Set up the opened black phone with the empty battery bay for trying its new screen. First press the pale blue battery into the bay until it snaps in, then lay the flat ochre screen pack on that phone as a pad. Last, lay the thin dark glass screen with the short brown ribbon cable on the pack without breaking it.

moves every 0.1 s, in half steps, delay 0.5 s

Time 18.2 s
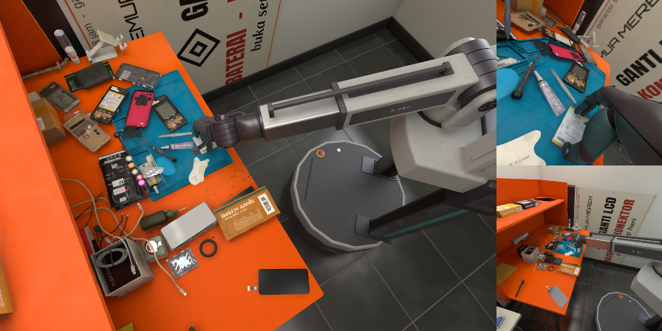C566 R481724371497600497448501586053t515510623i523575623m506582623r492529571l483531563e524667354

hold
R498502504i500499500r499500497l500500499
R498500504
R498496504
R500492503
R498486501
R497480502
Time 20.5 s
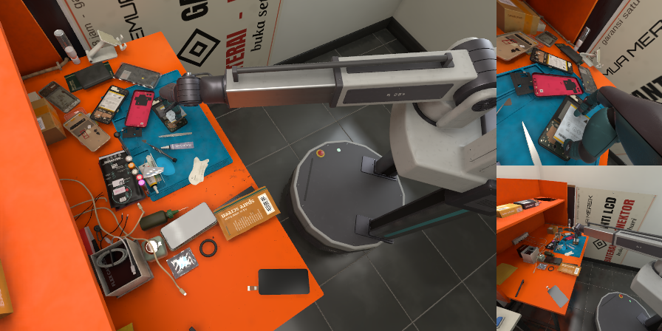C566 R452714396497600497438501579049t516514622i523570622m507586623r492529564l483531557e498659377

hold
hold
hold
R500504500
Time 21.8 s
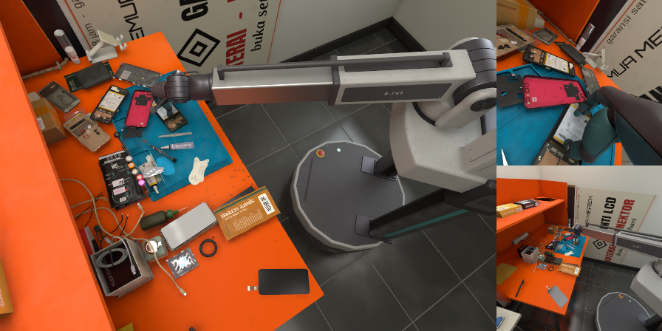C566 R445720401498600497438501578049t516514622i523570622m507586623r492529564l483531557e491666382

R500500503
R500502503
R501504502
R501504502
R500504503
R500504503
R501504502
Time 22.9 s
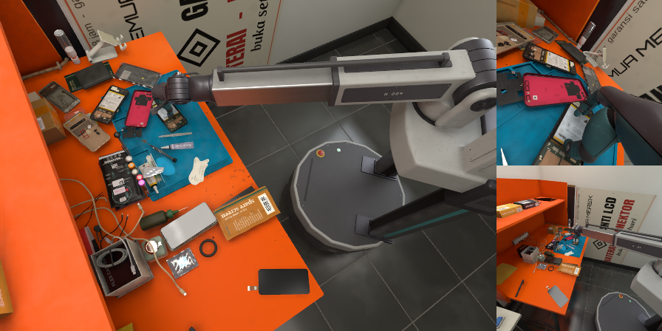C566 R445722401498600497438501578049t516514622i523570622m507586623r492529564l483531557e491667382

hold
hold
hold
hold
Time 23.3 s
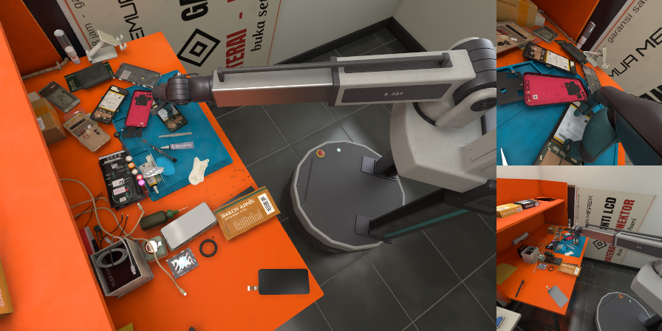C566 R445723401497600497438501578049t516514622i523570622m507586623r492529564l483531557e491668382

R500502500
R500506500
R498510501
R500512503
R500516503
R500518503
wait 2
R498516501
hold
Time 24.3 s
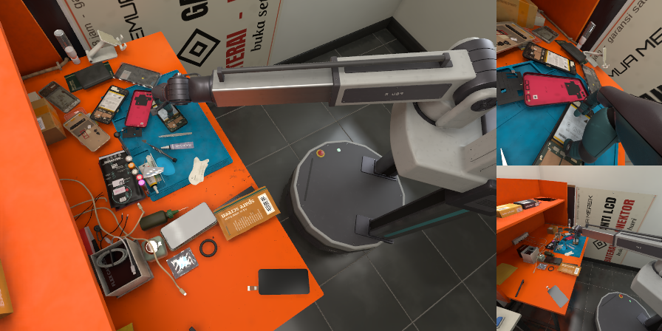C566 R445723401497600497438500578049t516514622i523570622m507586623r492529564l483531557e491668382

hold
R498506501t500511498i500502500m499488499r500500499l500500501
R498492501t499503499i501509501m499495500r500501504l500500502
R498478501t499494500i501516501m500502500r500501506l500500508
R501464502t499491500i501516501m500504500r499502512l500501512
R501456502t499489500i500512500m500505500
R501454502t500494500
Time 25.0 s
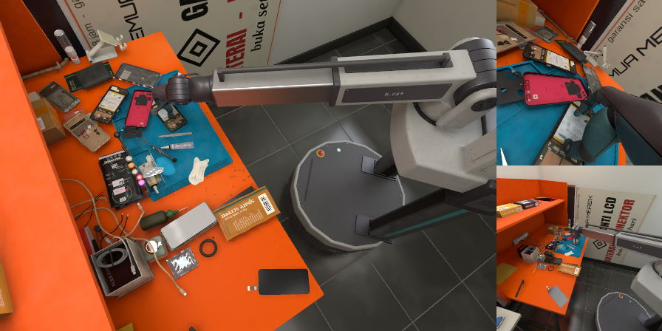C566 R445723401497600497438501578049t516514622i523570622m507586622r492529564l483531557e491668382

R501470502t500498500m500501500r500501502
R501490502l500501502
Rt500501500
hold
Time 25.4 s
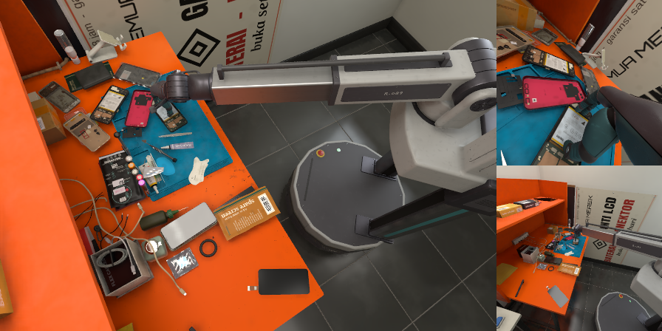C566 R445719401497600497438501578061t515510622i524584623m506587623r492529571l482531564e492664382

Ri500501500
Rt500495501i500508498m500503500r500500501
Rt500481499i500522492m500514496r499506511l500502506
Rt498469493i498532485m499524492r495540536l494521526
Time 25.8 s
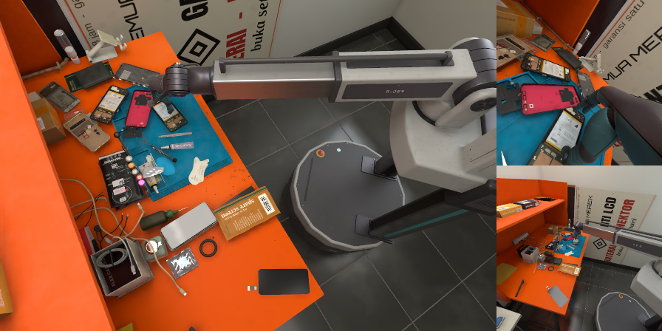C566 R445713401497600497438501578071t515504622i523590623m506591623r491531578l482531569e492659382

Rt500466484i498534478m498531485r494581530l489558530
Rt499476485i498519485m498528485r495590510l485582507
Rt500487488i499510489r500567488l492570487
Rt501496494m499510493r502531485l496538479
Rt501498497r502511493l502513487
R500498500t501501500i500496503m500497502r501500501l503497503
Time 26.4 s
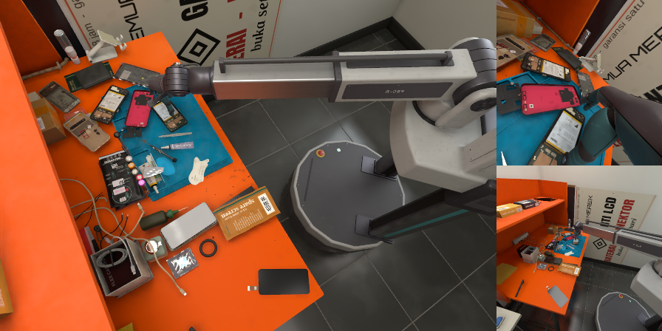C566 R445713401498600497438501578093t515488622i523609617m506603620r490539592l481535579e492659382

R507490490t500505503i500492507m500492507r501494506l503496504
R516484481500496500500t500509505i500489509m500489509r500490509
R524484469500480500500t500509508i500489509m500489509r500489509l501497503
R532486459500462500500t500508508i500496504m500495504r500495504
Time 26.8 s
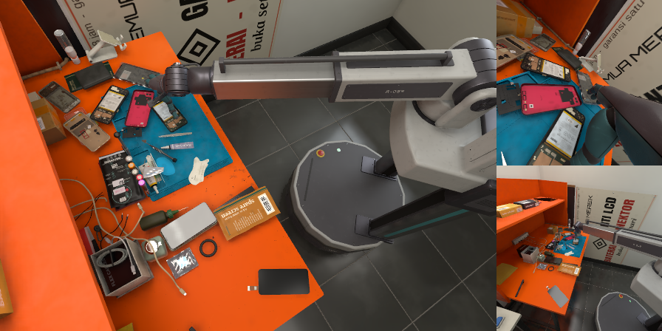C566 R445713401498600497438501578093t514464606i521630600m504630605r486629602l468618585e492659382

R539488448500448500500t500504505i500496503m500496503r500495503
R541490442500440500500t500504502l501499501
R544492439500436500500t500502501
R546492438500434500500t500497498r500501500
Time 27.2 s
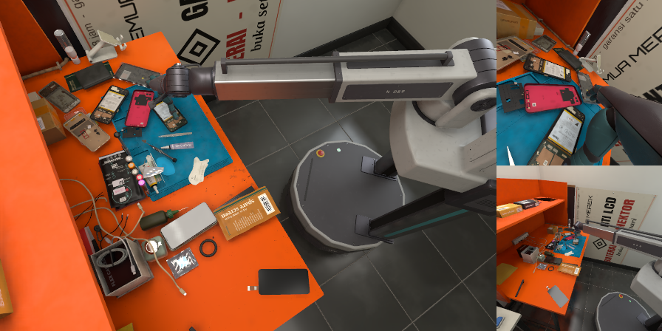C566 R447711399498600497437501578093t515468608i521623605m504625610r488626605l470616587e494657380

R546494438499434498500t500500499r500500501
R546494438499436498500t500504502i500498501m500499501
R546496438500436500500t500501500i500500501m500501500
R546496438498434501500t500503501i500499500m500499500
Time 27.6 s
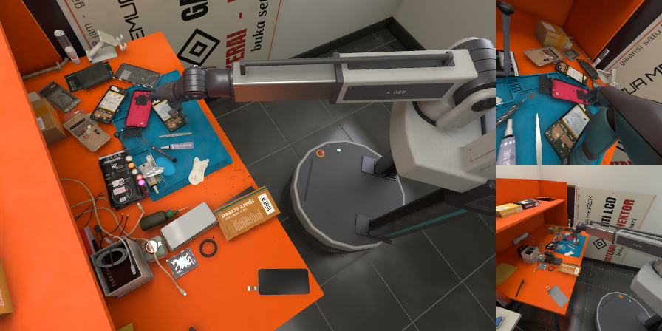C566 R455708388499600497414501551093t515475616i521617610m504618615r487619611l471614589e506655378

R546496438497434500500t500499499i500501500m500501500
R546496438499434498500
R544498439499434498500
R544498439497434500500
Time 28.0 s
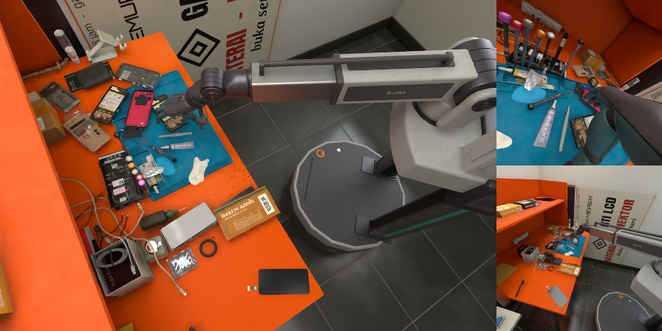C566 R464707375501600498400501506093t515477616i521616611m504617615r487619612l472613589e517653377

R545498436497434500500
R545498436499436498500m500499500
R546500438499436498500
R546500438499434498500
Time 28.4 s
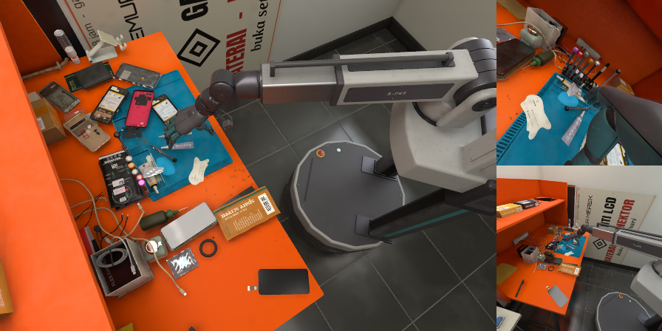C566 R474706361501600500409501459093t515478616i521616611m504618615r487618612l472613589e523653376

R546500438499434498500
R546500438497434500500
R546500438497434500500
R546500438499434498500
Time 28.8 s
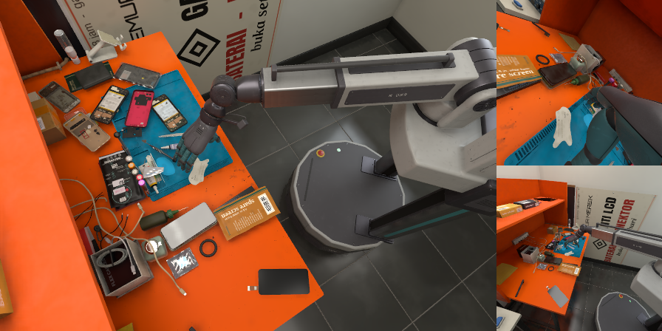C566 R483706349501600500434501425093t515477616i521616611m504618616r487618612l472613589e523652371

R545502436499434498500
R544502439499436498500
R540502447499444498500
R534502455499452498500
